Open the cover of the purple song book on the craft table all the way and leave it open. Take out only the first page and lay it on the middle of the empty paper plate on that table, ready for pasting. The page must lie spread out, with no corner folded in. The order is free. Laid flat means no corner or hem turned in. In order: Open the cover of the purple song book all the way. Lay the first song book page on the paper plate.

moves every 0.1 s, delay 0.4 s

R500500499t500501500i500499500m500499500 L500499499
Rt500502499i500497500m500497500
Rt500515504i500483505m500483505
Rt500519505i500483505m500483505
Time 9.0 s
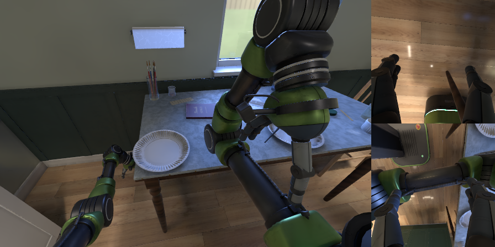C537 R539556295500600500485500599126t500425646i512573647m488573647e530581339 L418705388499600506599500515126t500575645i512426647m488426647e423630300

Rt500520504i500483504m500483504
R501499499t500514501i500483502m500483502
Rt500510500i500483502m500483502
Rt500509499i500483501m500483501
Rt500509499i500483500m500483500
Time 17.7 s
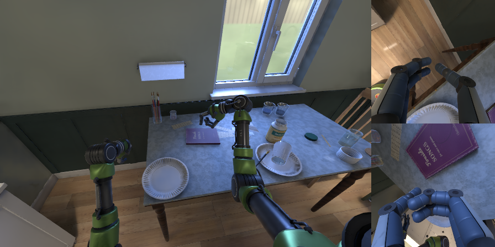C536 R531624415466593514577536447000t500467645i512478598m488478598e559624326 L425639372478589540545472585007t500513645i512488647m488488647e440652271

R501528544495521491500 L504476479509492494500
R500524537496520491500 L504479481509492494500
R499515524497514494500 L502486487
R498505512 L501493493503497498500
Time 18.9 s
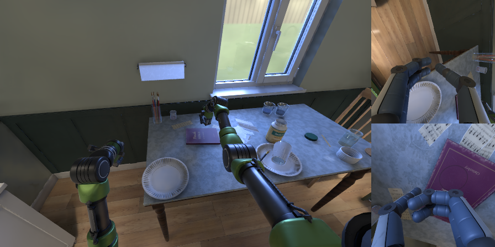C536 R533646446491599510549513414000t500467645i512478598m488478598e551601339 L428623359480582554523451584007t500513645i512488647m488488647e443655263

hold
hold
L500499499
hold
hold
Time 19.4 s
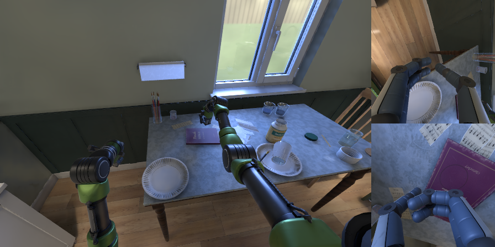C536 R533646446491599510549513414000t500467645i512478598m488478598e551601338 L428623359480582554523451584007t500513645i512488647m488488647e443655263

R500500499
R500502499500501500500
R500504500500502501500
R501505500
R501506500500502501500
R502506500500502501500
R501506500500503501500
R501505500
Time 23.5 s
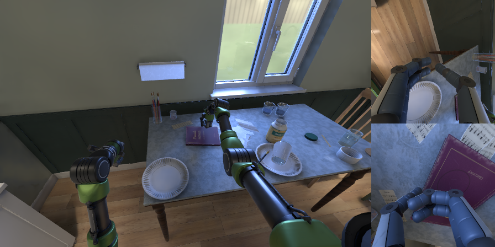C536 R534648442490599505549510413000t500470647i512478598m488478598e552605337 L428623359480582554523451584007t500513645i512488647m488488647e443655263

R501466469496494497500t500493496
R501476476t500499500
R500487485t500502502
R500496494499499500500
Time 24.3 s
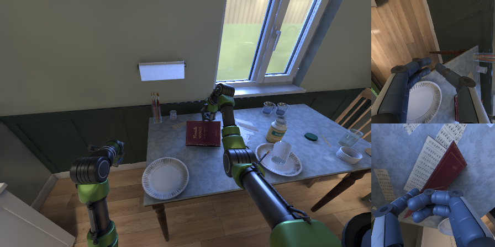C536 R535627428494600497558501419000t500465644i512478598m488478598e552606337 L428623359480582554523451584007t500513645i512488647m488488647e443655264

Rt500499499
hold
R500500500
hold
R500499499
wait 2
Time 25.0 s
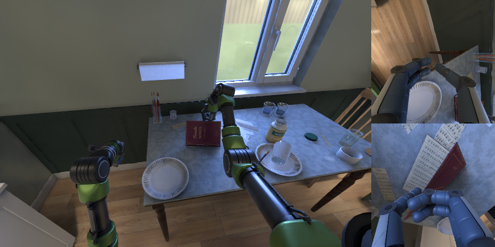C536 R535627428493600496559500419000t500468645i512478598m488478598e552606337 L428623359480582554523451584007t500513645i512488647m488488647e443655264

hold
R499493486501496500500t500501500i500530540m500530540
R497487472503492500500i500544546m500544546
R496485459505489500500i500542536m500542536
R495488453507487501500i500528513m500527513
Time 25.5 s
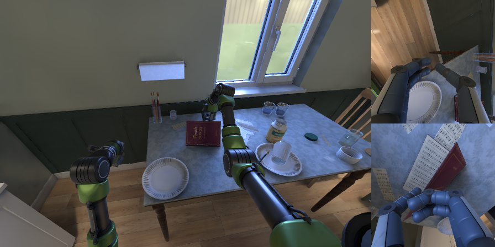C536 R535627428493600496559500419000t500468645i512478598m488478598e552606337 L428623359480582554523451584007t500513645i512488647m488488647e443655264

R495493452509488502500i500518506m500517506
R495498455510489503500
R496501462511492504500i500506502
R497503468512495505500
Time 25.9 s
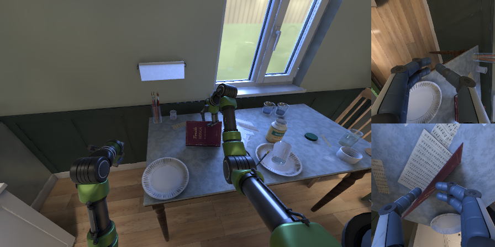C536 R534623419494600500565504424032t500468645i512517642m488517642e553612333 L428623359480582554523451584007t500513645i512488647m488488647e443655263

R498507466512499506500
R499512462513502508500m500501500
R500517458512505509500
R500520458512506509500
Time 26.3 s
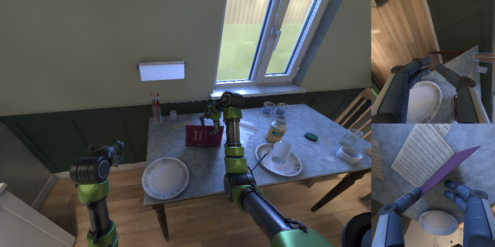C536 R533623405490599511573515434044t500468645i512530646m488530647e554626324 L428623359480582554523451584007t500513645i512488647m488488647e442655264

R500524462512507510500
R501528466512508511500
R502530472512509511500
R502530476512509511500
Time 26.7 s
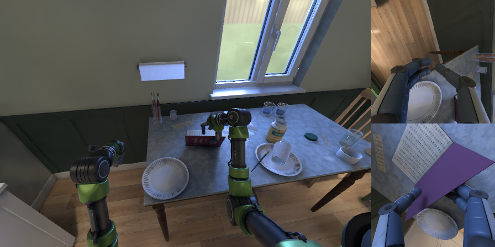C536 R532627393481595526569532435045t500468645i512530646m488530647e555640310 L428623359480582554523451584007t500513645i512488647m488488647e443655264

R501529481512509511500
R501528485511509511500
R501525490510509511500
R501521493509508510500
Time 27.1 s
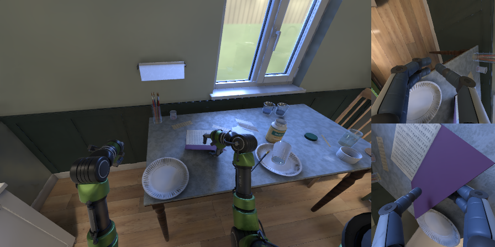C536 R533636383473587541558549435045t500468645i512530646m488530647e557653288 L428623359480582554523451584007t500513645i512488647m488488647e442655264

R501516495507508508500
R501512495506507507500
R501509492504507506500
R501507487502506505500
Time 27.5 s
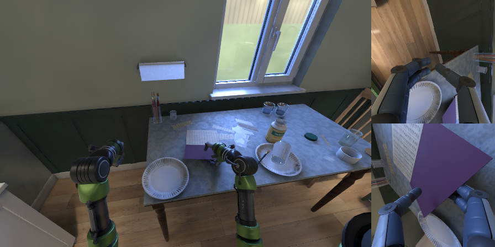C536 R533646379467576556542565437045t500468645i512531646m488530647e556660263 L428623359480582554523451584007t500513645i512488647m488488647e442655264

R501504482501505504500
R501500479500505503500
R500489481
R500478486
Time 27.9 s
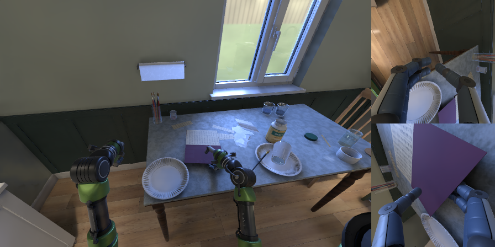C536 R533650377466570563532571438045t500468645i512531646m488530647e556660253 L428623359480582554523451584007t500513645i512488647m488488647e442655264

R500465493
R500460498
R500468500
R500483500500500501500
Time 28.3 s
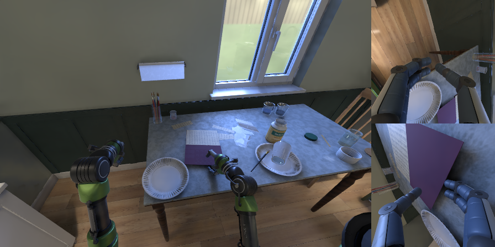C536 R533647371467569564527572436045t500468645i512531646m488530647e556660247 L428623359480582554523451584007t500513645i512488647m488488647e442655264

R500494499
hold
hold
hold
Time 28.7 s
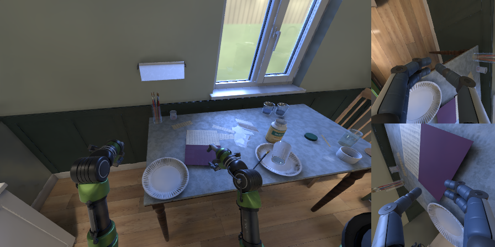C536 R533637370467569564527572436045t500468645i512531646m488530647e556660252 L428623359480582554523451584007t500513645i512488647m488488647e442655264

R502501511497498497500 L515504508499503499500
R504502524495497494500 L530508516498507497500
R507503534493495492500 L544512524497509496500
R508504538492495491500 L549514527497510496500
R509503539492495491500 L552514528497510496500
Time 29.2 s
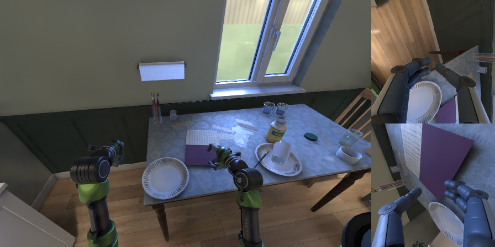C536 R533636370467569564527572436045t500468645i512531646m488530647e556660253 L428623359480582554523451584007t500513645i512488647m488488647e442655264

R509503540492495491500 L553514527497510496500
R509503541492495491500 L555515527497510495500
R509503542491495491500 L556515527497510495500
R510503543491494491500 L557515527497510496500
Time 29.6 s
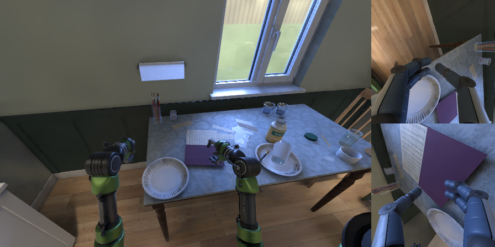C536 R536638382470577556537564432045t500468645i512531646m488530647e557658272 L442627368489584552530453583007t500513645i512488647m488488647e446653268

R510504543491494492500 L558515527497510496500
R510504543491495492500 L559515526497509496500
R510505542491495492500 L559514525497509496500
R509505542491495492500 L559514523497508496500
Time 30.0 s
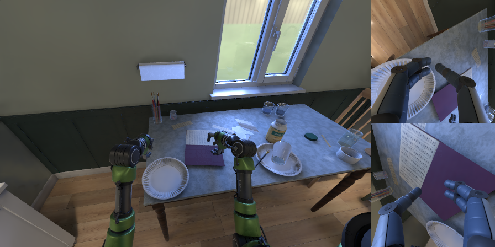C536 R538640394475584548546554429045t500468645i512531646m488530647e557654286 L459632376498587550536454581007t500513645i512488647m488488647e450652272

R509505541491495492500 L559514522497508496500
R509505540491495492500 L558514521497508496500
R509506538491495491500 L557513520497508496500
R509507537492495491500 L555512518497507496500
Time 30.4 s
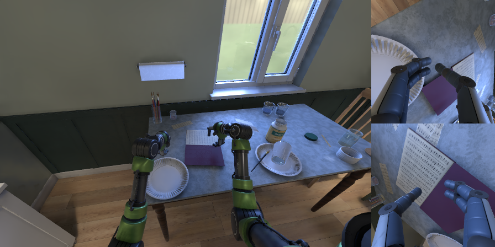C537 R540644407481591537555541427045t500468645i512531646m488530647e556648301 L477639384507589546543456579007t500513645i512488647m488488647e453651277

R508508535492495491500 L553512517498507496500
R508508532492495492500 L550511515498507497500
R507508529492494492500 L547510514498506497500
R507508525492494492500 L543509512497506497500
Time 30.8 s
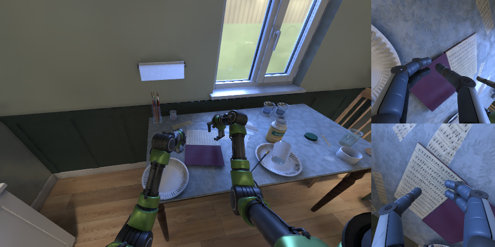C537 R543647420487596525563527427045t500468645i512531646m488530647e557635316 L497645391514590541548457576007t500513645i512488647m488488647e460646283

R506507521493495492500 L537508509497505497500
R504504513495496494500 L524505506498504497500
L512502502
hold
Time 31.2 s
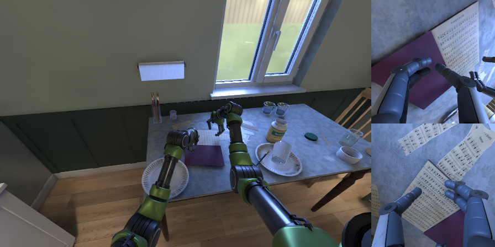C537 R546650432496599514569513429045t500468645i512531646m488530647e557621328 L514649397521591537553458574007t500513645i512488647m488488647e466640289

hold
hold
hold
hold
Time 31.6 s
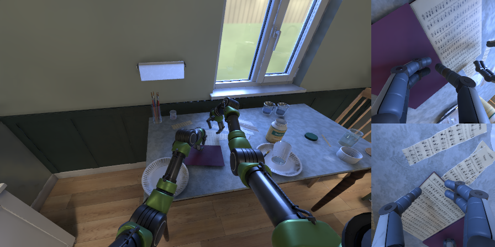C537 R548652438503600507574503433045t500468645i512531646m488530647e556607335 L524651400525591533555459573007t500513645i512488647m488488647e470635292

hold
R499498498 L498498499
hold
hold
R499499498
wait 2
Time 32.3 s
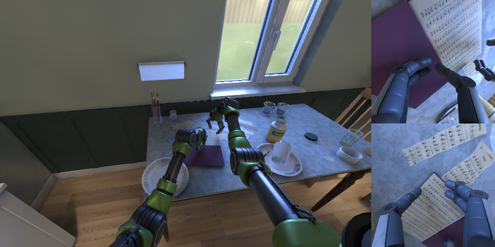C537 R548652438503600508574503433045t500468645i512531646m488530647e556607335 L525651400525591533555458572007t500513645i512488647m488488647e470635292

Rt500506502i500511501m500511501
hold
Rt500507502i500511501m500511501
Rt500509500i500510500m500509500
Rt500510499i500509499m500508499
Rt500511499i500506499m500506499
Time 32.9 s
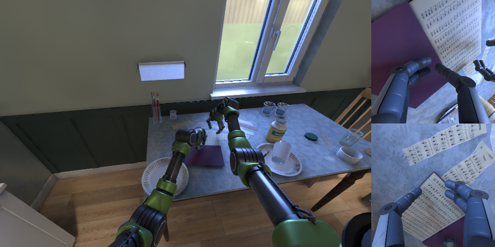C537 R548652438503600508574503433046t500470646i512533647m488533647e556607335 L524651400525591533555458572007t500513645i512488647m488488647e470635292

Rt500510498
Rt500509498
hold
hold
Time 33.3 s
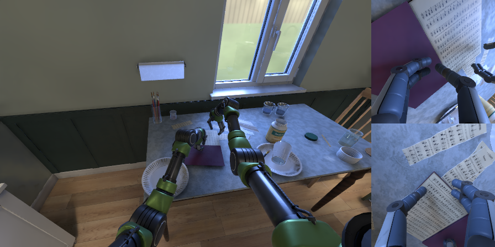C537 R548652438503600508574503433049t500480647i512546647m488546648e556607335 L524651400525591533555458572007t500513645i512488647m488488647e470635292

hold
R500499498 L499500499
R502501499501501500500 L499501499
R504502499 L499503499500500501500
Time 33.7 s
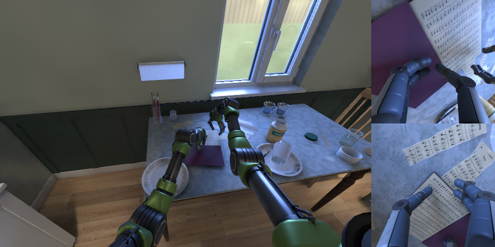C537 R548652438503600508574503433041t500491645i512549647m488549647e556607335 L524651400525591533555458572007t500513645i512488647m488488647e470635292

R505503499 L500503499
R505503499 L500503499
R504504499 L500503499
R503504499 L499504499
R501505499 L499505499
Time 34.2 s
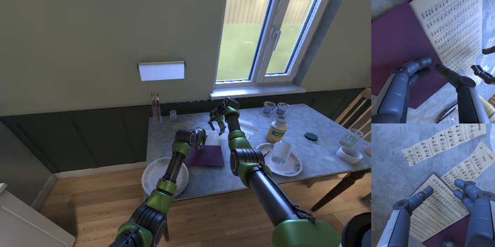C537 R549653438503600508573504432040t500492645i512549647m488549647e557608335 L524652400525591533555459572007t500513645i512488647m488488647e470635292

R500505499
R499505498
R499505498
R499499498 L499499499
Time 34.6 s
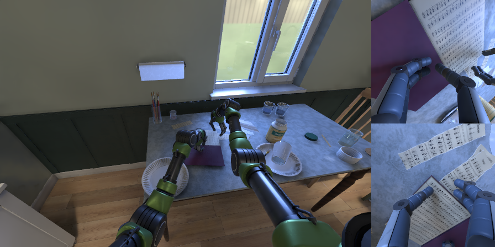C537 R550655438503600508573504432040t500492645i512549647m488549647e557608335 L524653400525591533555459572007t500513645i512488647m488488647e470636292

Rt500500501
Li500498501m500498501
Rt500499502
Rt500499501
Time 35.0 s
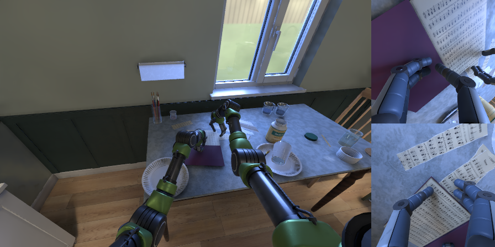C537 R550656438503600509573504432039t500493644i512549647m488549647e557608335 L524654400525591533555459572006t500513645i512489646m488489646e470636292

Lm500498501
R500500498t500498500 Li500498501
R500499496t500498499 L500500499m500498501
R501499494499500499500t500498499 L500501499
R501498493t500499498 Lm500498501
R501497492499500499500t500501499
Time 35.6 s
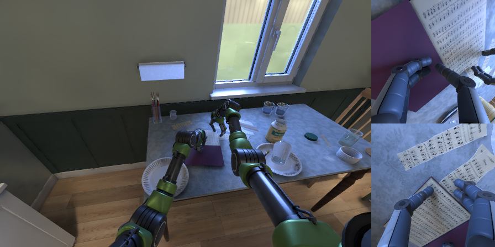C537 R550656438503600508573504432039t500493646i512549647m488549647e557608335 L524654400525591533555459572007t500513645i512488647m488489646e470636292

R500496490499500499500t500502500
R501496488498499499500
R501496487498499499500t500501501
R501496487498499499500
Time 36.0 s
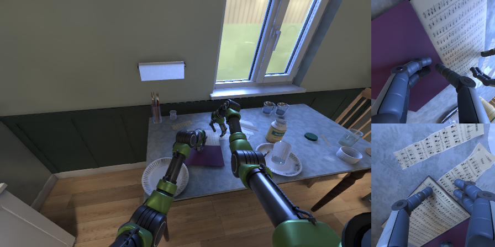C537 R551656436504600507573502432041t500491644i512549647m488549647e557610334 L524654400525591533555459572007t500513645i512488647m488488647e470636292

R501496488498500499500 Lm500497501
R500497488498500498500 Li500498501
R500497489
R500498491
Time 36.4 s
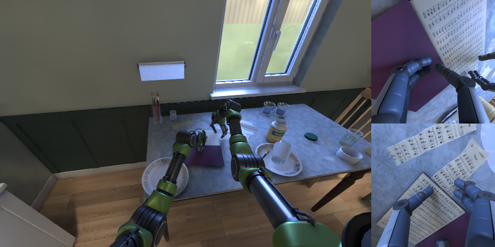C537 R551655433504600506574501433039t500492645i512549647m488549647e557613333 L524654400525591533555459572007t500513645i512488647m488488647e470636292

R500500494
R500501497499500500500
R499501498
R499500499 Li500497501
